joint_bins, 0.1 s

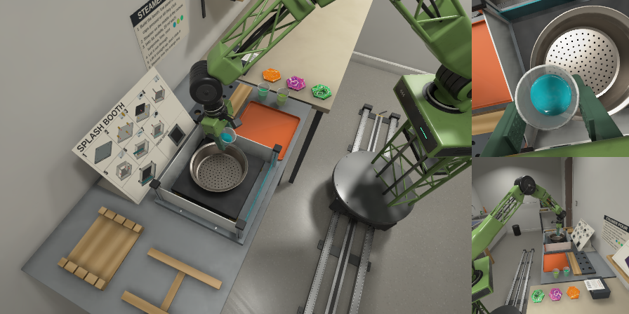R joints -9 49 86 9 57 32, 907 175 202, -21 10 -97, 48 88 -1, 53. Torso joints 728. Base. Camera 916 703 938, -4 -53 -84, -100 5 2

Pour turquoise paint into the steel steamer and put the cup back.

126 132 121 127 128 131 106 128 128 128 128
